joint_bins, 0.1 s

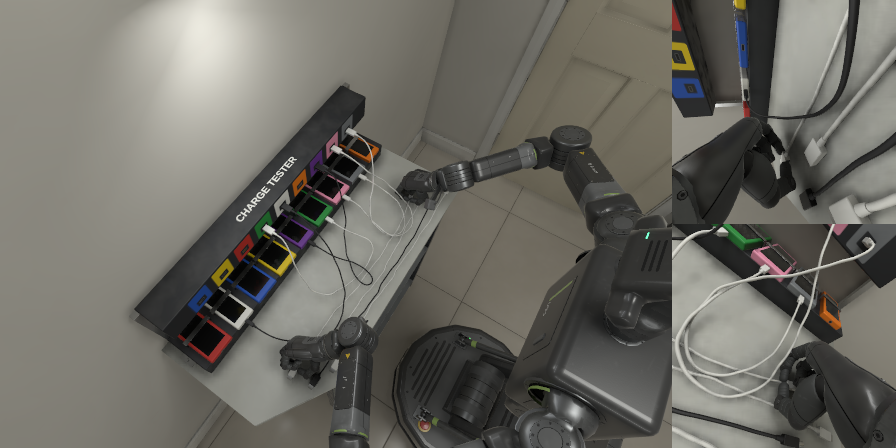R joints 61 59 -71 113 40 -68 61, 492 -258 0, -1 0 -100, 100 -5 -1, 0, tips 18 39 105, 22 52 107, 6 43 71, -10 40 64, -21 39 57. L joints 74 51 -94 111 19 -97 52, 486 345 10, -2 71 -71, -100 -3 0, 4, tips 18 -33 106, 18 -60 107, 7 -44 70, -10 -40 63, -21 -39 57. Torso joints 278. Base. Camera 307 402 1049, 27 -39 -88, -83 -56 -1

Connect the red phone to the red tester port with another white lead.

130 128 129 129 130 126 127 0 128 128 128 128 128 128 128 128 127 128 128 127 128 128 128 129 129 129 130 129 127 127 0 128 128 128 128 128 128 128 128 128 128 128 128 128 128 128 128 128 128 128
